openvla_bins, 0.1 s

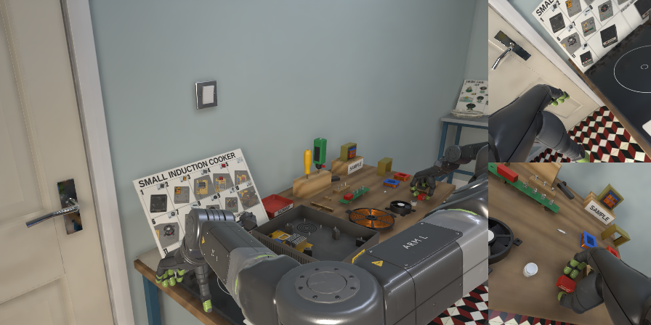R 723 132 1467, 1 95 31, -55 -26 79, 33, tips 15 23 124, 24 71 125, 6 71 125, -10 40 66, -21 39 59. L -110 268 752, 1 95 32, 65 24 -72, 96, tips 15 12 123, 21 -106 124, 4 -106 125, -13 -107 122, -28 -104 102. Base. Camera 627, -2 -95 -32

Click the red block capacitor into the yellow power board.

128 128 128 128 128 128 75 128 132 128 128 125 128 128 125 128 128 128 128 128 128 128 128 128 128 128 128 128 255 128 128 128 128 128 128 128 128 128 128 128 128 128 128 128 128 128 128
